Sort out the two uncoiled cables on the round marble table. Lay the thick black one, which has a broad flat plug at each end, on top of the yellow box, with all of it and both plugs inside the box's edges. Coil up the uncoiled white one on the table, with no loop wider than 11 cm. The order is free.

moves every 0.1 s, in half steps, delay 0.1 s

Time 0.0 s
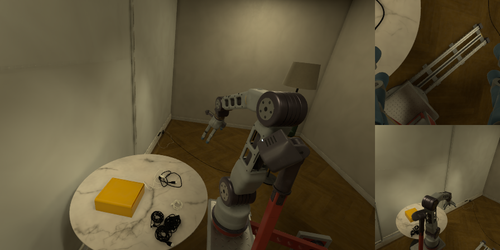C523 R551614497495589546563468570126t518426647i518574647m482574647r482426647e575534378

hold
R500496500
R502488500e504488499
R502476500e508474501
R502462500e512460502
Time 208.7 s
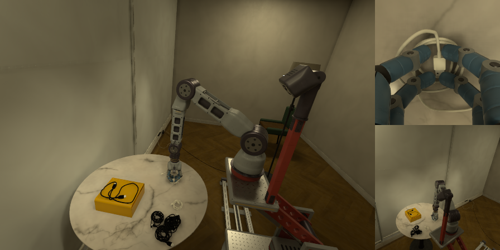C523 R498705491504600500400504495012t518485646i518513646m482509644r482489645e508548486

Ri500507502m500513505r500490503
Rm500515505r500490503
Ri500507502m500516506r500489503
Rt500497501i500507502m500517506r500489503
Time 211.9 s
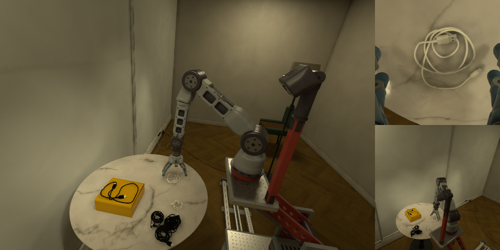C523 R498692492500600502401500489126t519426647i518574647m482573647r482427647e514535483

R473498526504462501500t500513500i500493500m500493500r500508500
R473498526504426497500t500511500i500490500m500491500r500510500
R473498526505406495500t500507499i500490499m500490499r500510499
R469500526505402495500t500505499i500490499m500489499r500510499
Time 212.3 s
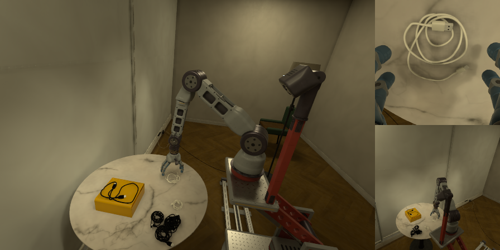C523 R492692498500600504414502449106t519440647i518563647m482563647r482438647e514536485

R469504526505402495500t500504500i500490500m500489500r500510500
R468506529503404495500t500504500i500490500m500489500r500511500
R469508526503404494500t500505500i500489500m500489500r500511500
R471510524503402494500t500507500i500489498m500489497r500512496
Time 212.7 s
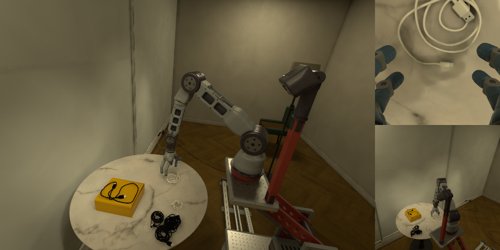C523 R486693503499600506465505407088t519446647i518551647m482550647r482451646e513539486

R477512521505402493500t500508500i500489494m500489493r500512492
R480512519503402494500t500508500i500489490m500489489r500511488
R486510514503402494500t500508497i500489487m500489487r500510488
R491510509503402494500t500508493i500490490m500490491r500510492
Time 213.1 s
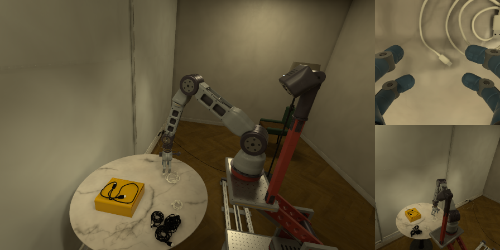C523 R482695507500600507533507406063t519456646i518535637m482535636r482466635e512542488

R495510505503402494500t500508490i500490494m500490495r500510496
R496510503501408492500t500509487i500490497m500490498r500510498
R500506500501440494500t500510490i500491498m500490499r500506499
R502502500500474498500t500509495m500495500r500505500
